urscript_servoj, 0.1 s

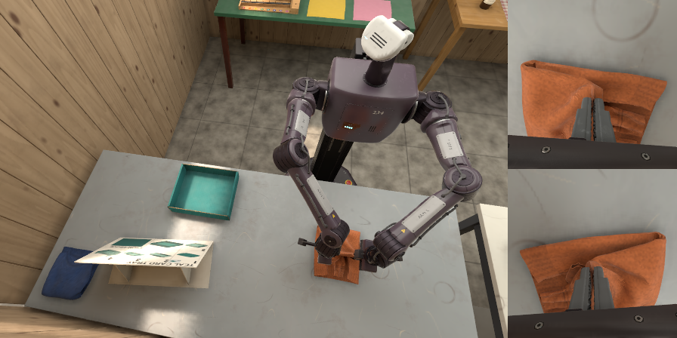R joints 99 7 -128 64 -56 34 61, 555 -53 69, -15 13 -98, -99 -2 15, 4. L joints 93 13 -116 63 -67 25 53, 554 79 68, -15 -13 -98, 99 0 -15, 3. Torso joints 718. Base. Camera 840 -258 1231, -46 -11 -88, -18 98 -3
servoj([1.7237, 0.1204, -2.2362, 1.1229, -0.9840, 0.5949, 1.0722]) # right
rq_move(247) # right
servoj([1.6275, 0.2345, -2.0294, 1.1079, -1.1746, 0.4393, 0.9272]) # left
rq_move(248) # left
set_torso([0.718])
set_base([0.000, 0.000, 0.0000])

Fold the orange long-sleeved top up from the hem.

servoj([1.6511, 0.0384, -2.2462, 0.9116, -1.0448, 0.6730, 0.9606]) # right
rq_move(243) # right
servoj([1.5972, 0.1383, -2.0835, 0.9171, -1.1824, 0.5337, 0.8480]) # left
rq_move(245) # left
set_torso([0.717])
set_base([0.000, 0.000, -0.0001])
